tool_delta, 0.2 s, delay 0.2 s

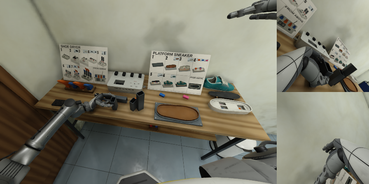R 347 68 432, -42 30 86, 89 -4 45, 104, tips 9 -10 133, 25 112 135, 7 113 135, -11 113 131. L -170 559 443, 98 16 -12, -12 0 -99, 39, tips 14 -22 134, 26 -77 135, 7 -77 135, -11 -47 60. Base. Camera 632, 0 73 69, 100 0 0

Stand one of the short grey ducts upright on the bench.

R500500500 L497500501500500501486t500487497i499506499m500506498r500500500 B500500500
